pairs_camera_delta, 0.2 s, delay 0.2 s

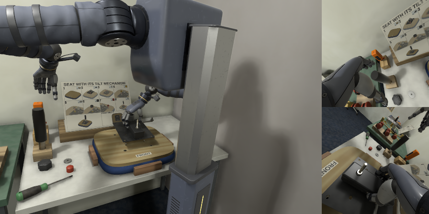R -149 96 1064, -8 95 31, -88 8 -47, 48, tips 17 16 125, 21 78 126, 4 78 125, -12 78 121, -27 84 110. L -484 -57 872, -8 95 31, 69 28 -67, 96, tips 15 12 123, 21 -106 124, 4 -106 125, -13 -107 122, -28 -104 102. Base. Camera 589, 8 -95 -31

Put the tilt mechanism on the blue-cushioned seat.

R: position x=-1 y=+18 z=+5 grip=-15 thumb thumb_x=+2 thumb_y=+43 thumb_z=-15 index index_x=-1 index_y=-25 index_z=-6 middle middle_x=+0 middle_y=-14 middle_z=-4 ring ring_x=+0 ring_y=-5 ring_z=-1 little little_x=+0 little_y=+1 little_z=+0 | L: position x=+1 y=+0 z=-1 rotation rx=+0.1 ry=+0.0 rz=+0.0 | base forward=+0 left=+0 turn_left=+0.0
